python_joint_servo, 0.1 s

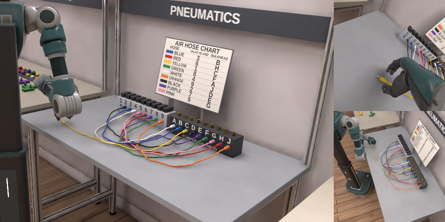R joints -26 12 -15 124 -33 -89 80, 295 -213 40, -1 0 -100, 47 -88 0, 39, tips 15 20 124, 24 74 125, 6 74 126, -10 41 66, -21 39 59. Torso joints 894. Base. Camera -1549 -241 714, 91 -25 -32, -24 -97 6
arm.servo_j([-0.456, 0.216, -0.268, 2.160, -0.568, -1.557, 1.391])
arm.gripper.move(0.039)
arm.move_thumb(0.015, 0.020, 0.124)
arm.move_index(0.024, 0.074, 0.125)
arm.move_middle(0.006, 0.074, 0.126)
arm.move_ring(-0.010, 0.041, 0.066)
arm.move_little(-0.021, 0.039, 0.059)
torso.move(0.894)
base.move(0.000, 0.000, 0.000)

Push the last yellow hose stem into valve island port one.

arm.servo_j([-0.453, 0.216, -0.271, 2.115, -0.574, -1.519, 1.408])
arm.gripper.move(0.029)
arm.move_thumb(0.015, 0.025, 0.124)
arm.move_index(0.024, 0.070, 0.125)
arm.move_middle(0.006, 0.068, 0.126)
